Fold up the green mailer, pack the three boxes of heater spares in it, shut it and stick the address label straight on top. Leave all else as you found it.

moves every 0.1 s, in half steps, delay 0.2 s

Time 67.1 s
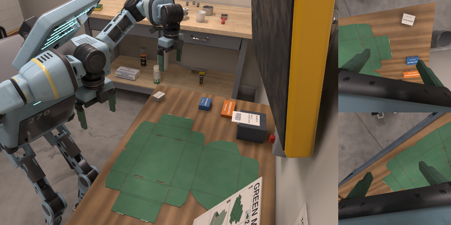C536 R446644434500600499561500579110e387603386 L503640524501600500561500580110e463600588

hold
B501498505
B503494518
B507489535
B510485550
B513481561
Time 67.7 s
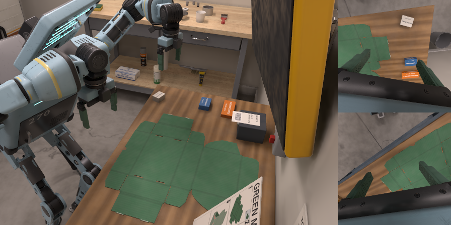C536 R448644436500600499558500581110e389603386 L502640527501600500558500582110e460600589

B514479566
B514479567
B512481561
B510484552
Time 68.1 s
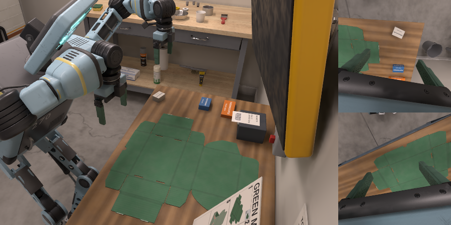C536 R458644443501600500542500591110e408603383 L494640543501600500542500591110e443600596

B507489538
B504494521
hold
hold
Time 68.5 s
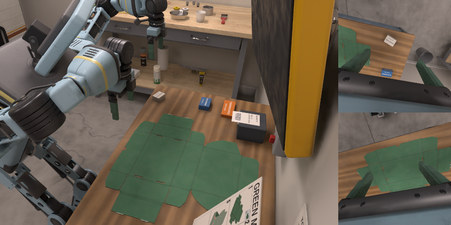C536 R464644449501600500529500596110e425603384 L486639554501600500529500596110e427600600

hold
hold
hold
hold
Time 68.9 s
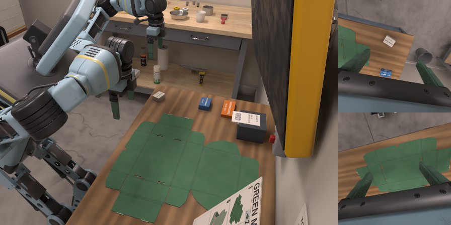C536 R465644450501600500529500596110e426603384 L486640554501600500528500596110e426600600

R499500502
R498502506503502502500
R495502514508506503500
R493504520511510506500e498500499
R488504526514512508500e498498499
R486502532517516510500e500500497
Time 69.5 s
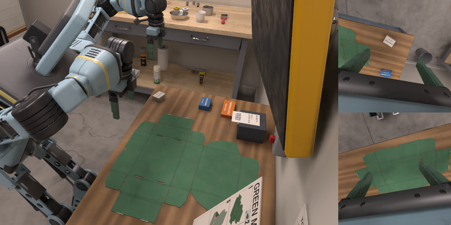C536 R464644451499600502531498595110e427604384 L486640554501600500528500596110e426600600

R484502538520520513500e500502497
R484500545524524515500e500502497
R482496551529528519500e500502497
R478490556531532523500e501504496
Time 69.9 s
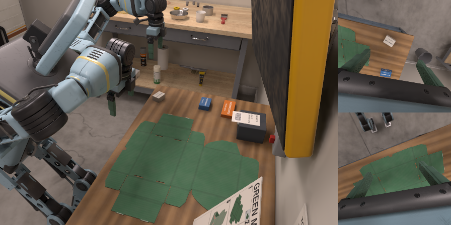C536 R461645458493599515542489590110e427604384 L486640554501600500528500596110e426600600

R479486559531536528500e501504496
R482478564532540534500e501504496
R486472566534544538500e501504496
R490464567535548543500e501504496
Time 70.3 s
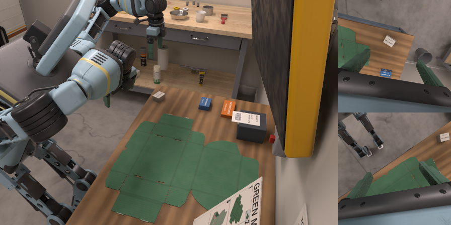C536 R457643470484591539564480574110e427604383 L486639554501600500528500596110e426600600

R497456565536552549500e499504494
R506450562534556555500e499506492
R517444557534558562500e502508494
R529442551534558568500e502508494
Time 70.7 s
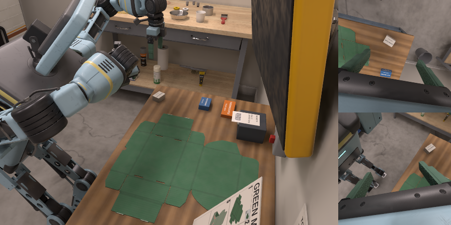C536 R455636485477571567590490542110e427605383 L486640554501600500528500596110e426600600

R545440543535560573500e499506492
R558442533536562576500e500506493
R571448522536562579500e500508490
R581456508537562582500e502510491
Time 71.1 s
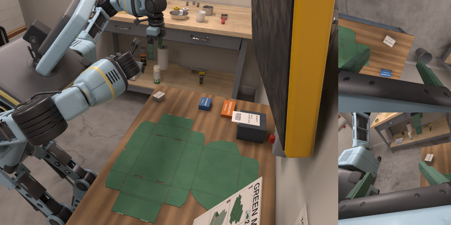C536 R461623496485540590595533502110e427606382 L486640554501600500528500596110e426600600

R591466495536560579500e500510490
R593480482535560573500e500510490
R593494469533560569500
R591506455528558566500
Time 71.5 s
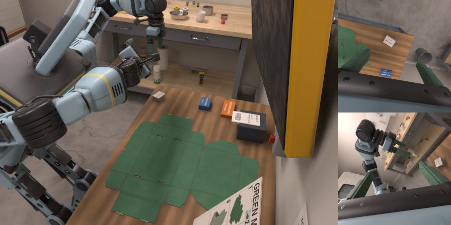C536 R478614498513512598555582482110e427607380 L486640554501600500528500596110e426600600

R586518444525558561500
R577528433521558555500e496510485
R566536422518558553500e495514479
R557542410515556554500e492512477
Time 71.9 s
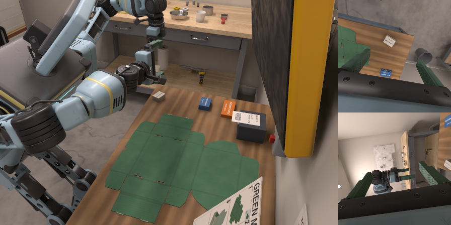C536 R497614489550507586502600491110e427609378 L486640554501600500528500596110e426600600

R544546401515556554500e488506476
R531548391514558555500e485502476
R516546385516558556500e480498473
R502546380520558557500e477498471
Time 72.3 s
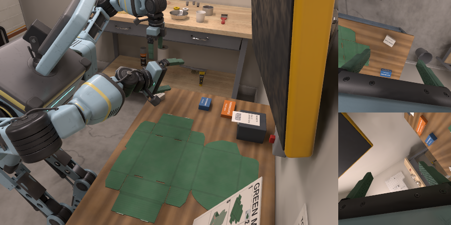C536 R510623470576523561462592512110e425611373 L486640554501600500528500596110e426600600

R489546380523560557500
R475544382524562558500
R462540387524564555500
R448534392525564553500
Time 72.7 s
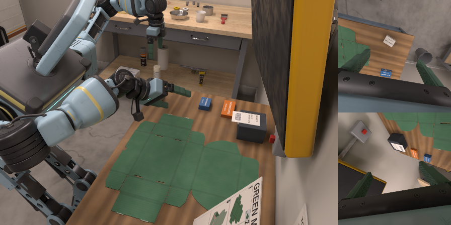C536 R511633445580550532440565547110e420611366 L486640554501600500528500596110e426600600

R438530402525562551500
R433524413521560548500
R428520422519558544500
R424514431516554542500
